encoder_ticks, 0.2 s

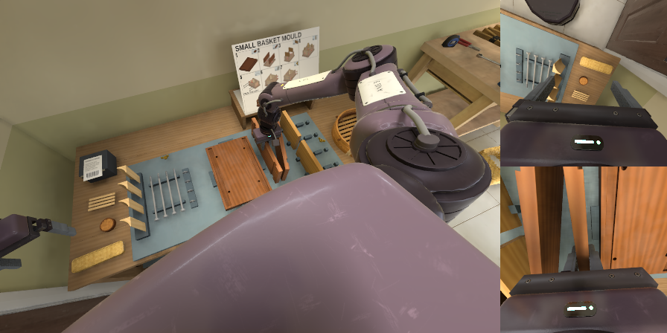R joints 71 55 -110 75 -52 -2 127, 463 -389 105, 0 0 -100, 27 96 0, 18. L joints -44 126 27 112 -60 15 137, 438 332 334, 0 0 -100, 0 100 0, 110. Torso joints 931. Base. Head -36 61. Camera 109 -39 823, 38 -28 -88, -59 -80 0
2855,2679,794,2905,1452,2028,3490,18,1545,3481,2357,3319,1369,2218,3612,110,931,0,0,2048,1633,2746

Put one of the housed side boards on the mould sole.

2859,2682,796,2911,1447,2027,3491,0,1546,3480,2357,3320,1368,2218,3612,110,931,0,0,2048,1634,2746
